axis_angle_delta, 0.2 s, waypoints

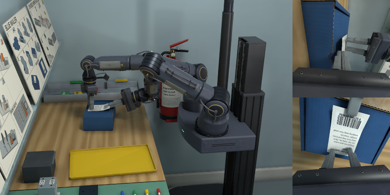R 630 -107 874, 0 0 -100, -20 98 0, 34. L 528 -96 873, 94 -10 -31, 31 -4 95, 0. Base. Camera 585 1734 1641, -12 -92 -37, -99 13 0

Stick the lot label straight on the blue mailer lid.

right position: 0.0 0.0 -1.0; rotation: 0.01 0.02 1.00 1.9
left position: 0.0 0.0 0.0; rotation: -0.06 -0.86 -0.50 0.5; gripper: 0.0
base: 0.0 0.0 0.0
